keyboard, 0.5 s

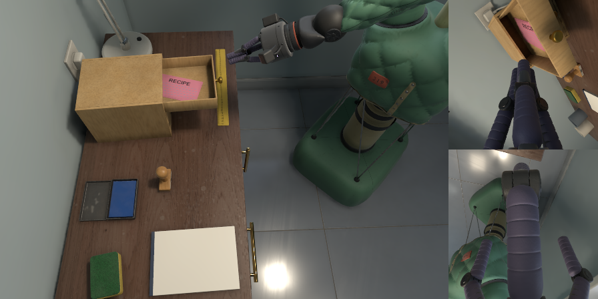R 67 628 885, 0 100 0, -73 0 68, 102. L 22 609 584, -87 48 5, 48 88 -5, 2. Camera 824, 0 88 47, 100 0 0

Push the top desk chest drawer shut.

L> d6 f52 q5 j5 x1
